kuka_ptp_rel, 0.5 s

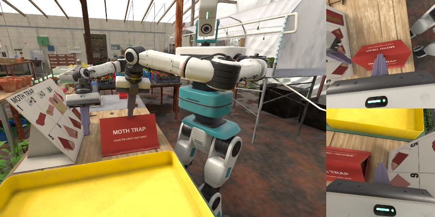R joints 86 34 -91 63 -68 62 -44, 638 -147 79, 19 49 -85, 91 -40 -3, 0. L joints 90 10 -81 81 -83 82 -44, 468 -77 145, -4 -32 -95, -91 40 -10, 0. Torso joints 368. Base. Camera 807 537 403, -62 -72 -32, -76 65 1

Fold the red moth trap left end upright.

R: PTP_REL {A1 8.94, A2 14.86, A3 -1.86, A4 16.74, A5 -2.95, A6 5.30, A7 9.78}
R: GRIP(63.0)
L: PTP_REL {A1 2.83, A2 6.89, A3 3.16, A4 3.95, A5 3.79, A6 4.52, A7 -1.79}
L: GRIP(41.0)
SET_torso({t1 4.5})
